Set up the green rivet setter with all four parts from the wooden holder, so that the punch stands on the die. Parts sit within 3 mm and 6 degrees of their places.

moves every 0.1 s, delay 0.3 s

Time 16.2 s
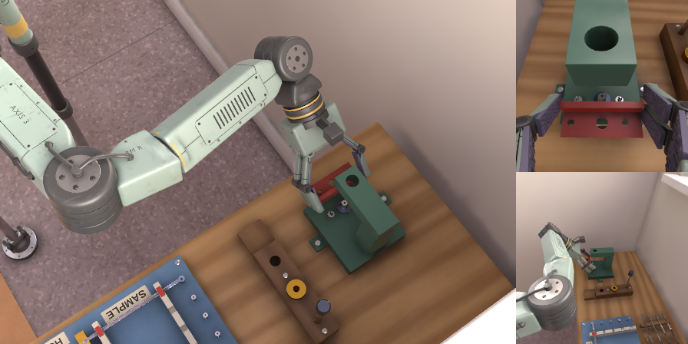C568 R533788366540571442418500443092e440734344

R508502488
R510502485
R510501485
R508501489
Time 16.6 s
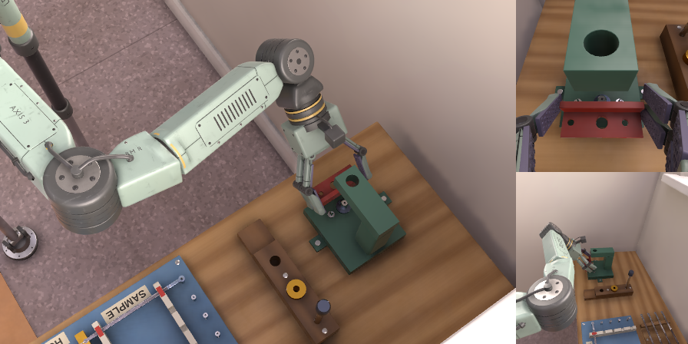C568 R535789364540571442418500443092e440735343

R504503494
R501505499
R500507500
R500509501
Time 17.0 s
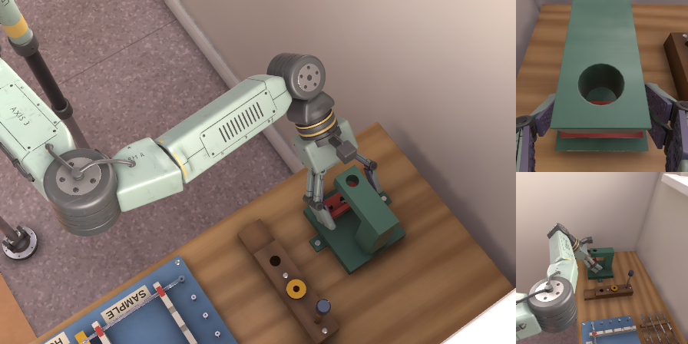C568 R538790359540571442418500443092e440736343

R500509500
R500507500
hold
hold
